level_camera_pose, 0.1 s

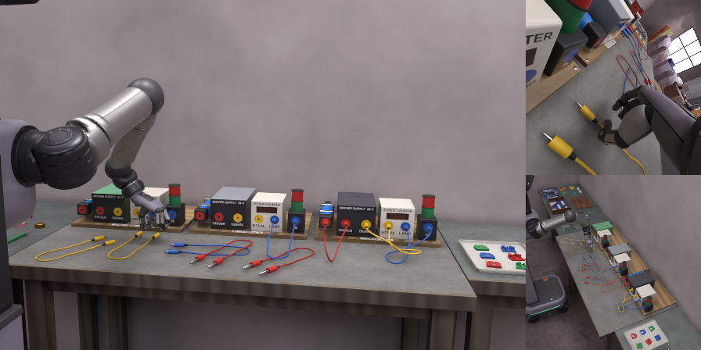R -295 441 1442, 1 100 0, 97 0 -25, 11, tips 14 22 91, 14 57 92, 5 36 62, -8 34 56. Base. Camera 469, 0 19 98, 100 -1 0
R426610611501600500597500475011t500500500i500500500m500500500r500500500 B500500500

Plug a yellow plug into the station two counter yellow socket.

R425615612500600500597500474011t500499500
